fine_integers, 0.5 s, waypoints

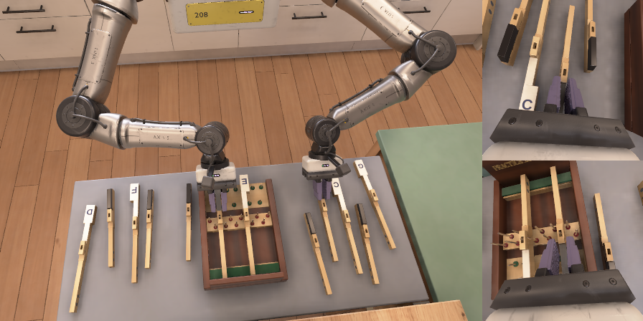R 567 -68 64, 73 -1 -68, -1 -100 0, 16. L 553 213 30, 73 -1 -68, -1 -100 0, 11. Camera 867 -72 871, -46 8 -88, 12 99 3
56710,-6799,6377,28781,-218,12552,1628,55321,21326,3009,28709,-104,12568,1133

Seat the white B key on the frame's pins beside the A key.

55935,-9452,9892,28782,-216,12559,2328,55437,19108,8467,28710,-93,12564,0
